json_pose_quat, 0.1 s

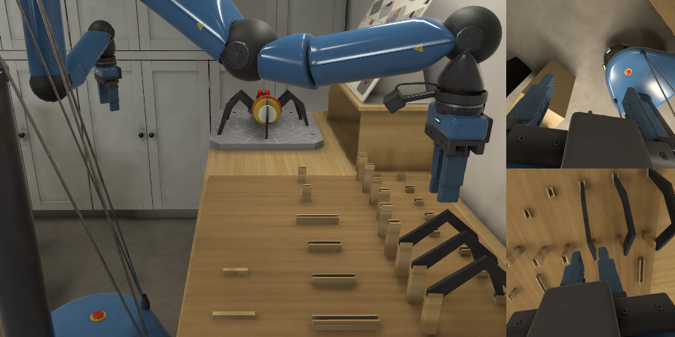R 416 -733 164, 0 0 -100, -54 -84 0, 22. L 270 420 57, 0 1 -100, 0 -100 -1, 94. Base. Camera -185 -1131 470, 51 77 -38, 84 -55 1
{"right": {"position": [0.416, -0.733, 0.164], "rotation": [0.000, 0.960, -0.279, 0.000], "gripper": 0.022}, "left": {"position": [0.270, 0.420, 0.057], "rotation": [0.003, -1.000, 0.001, -0.001], "gripper": 0.094}, "base": [0.000, 0.000, 0.000]}

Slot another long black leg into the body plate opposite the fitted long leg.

{"right": {"position": [0.415, -0.733, 0.155], "rotation": [0.000, 0.960, -0.278, 0.001]}, "left": {"position": [0.270, 0.420, 0.056]}}
